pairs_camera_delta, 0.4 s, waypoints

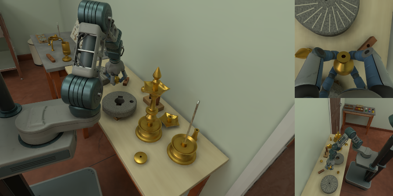R -200 -117 1134, -13 57 81, 98 20 2, 41, tips 0 -28 157, 28 0 157, 0 32 158, -33 0 158. Base. Camera 698, 10 -79 -61

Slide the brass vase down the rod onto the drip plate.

position x=+1 y=-9 z=-8 rotation rx=+11.4 ry=+7.1 rz=+9.3 grip=-15 thumb thumb_x=+0 thumb_y=+23 thumb_z=-12 index index_x=-32 index_y=+0 index_z=-18 middle middle_x=+0 middle_y=-37 middle_z=-20 ring ring_x=+36 ring_y=+0 ring_z=-19 | base forward=+0 left=+0 turn_left=+0.0
